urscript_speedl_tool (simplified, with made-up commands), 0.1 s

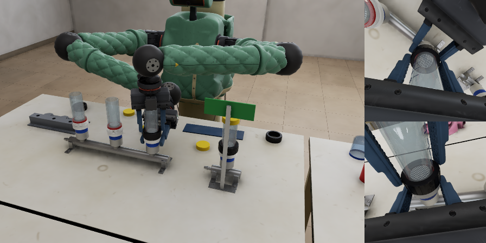R -90 524 846, -22 36 -91, -97 0 24, 51. L -90 475 845, 0 100 1, 99 0 14, 56. Base. Camera 612, 0 48 88, 100 -1 0

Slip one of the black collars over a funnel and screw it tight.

right: speedl(in_tool([0.000, 0.000, 0.000, 0.00, 0.00, 0.00]), a=5)
right: rq_move(161)
left: speedl(in_tool([0.000, 0.000, 0.000, -0.02, 0.01, 1.66]), a=5)
left: rq_move(141)
set_base([0.000, 0.000, 0.00])
